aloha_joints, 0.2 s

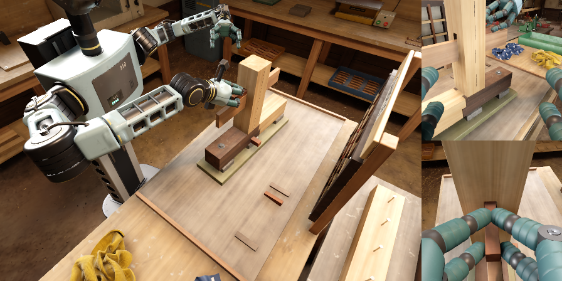R joints 112 34 -98 100 -68 31 -94, 525 74 348, 34 80 -50, 92 -39 1, 0, tips 19 -7 130, 19 6 130, -19 14 132, -19 -12 132. L joints 136 115 -115 101 -26 82 -156, 378 387 349, 40 -91 -13, -91 -41 3, 95, tips 19 56 131, 19 -55 131, -19 -55 131, -19 55 131. Torso joints 667. Base. Camera 688 -521 807, -26 61 -75, 92 38 0
[2.369, 2.013, -2.001, 1.765, -0.458, 1.435, -2.730, 0.85, 0.019, 0.056, 0.131, 0.019, -0.055, 0.131, -0.019, -0.055, 0.131, -0.019, 0.055, 0.131, 1.953, 0.600, -1.709, 1.753, -1.192, 0.546, -1.644, 0.00, 0.019, -0.007, 0.130, 0.019, 0.006, 0.130, -0.019, 0.014, 0.132, -0.019, -0.012, 0.132, 0.667, 0.000, 0.000, 0.000]

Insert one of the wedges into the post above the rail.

[2.369, 2.012, -2.002, 1.764, -0.457, 1.435, -2.731, 0.86, 0.019, 0.056, 0.131, 0.019, -0.056, 0.131, -0.019, -0.056, 0.131, -0.019, 0.056, 0.131, 1.951, 0.590, -1.710, 1.745, -1.195, 0.543, -1.642, 0.00, 0.019, -0.005, 0.130, 0.019, 0.004, 0.129, -0.019, 0.008, 0.130, -0.019, -0.006, 0.129, 0.667, 0.000, 0.000, 0.000]
